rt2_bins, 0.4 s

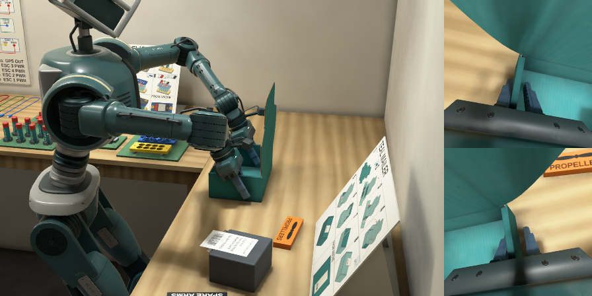R 458 -50 34, 48 -10 -87, -21 -98 -1, 24. L 510 179 35, 48 -12 -87, -24 -97 0, 24. Base. Camera 352 -1515 779, 2 92 -38, 100 -3 0

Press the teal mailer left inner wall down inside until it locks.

0 118 109 151 128 127 128 152 118 107 152 127 127 128 151 128 128 128
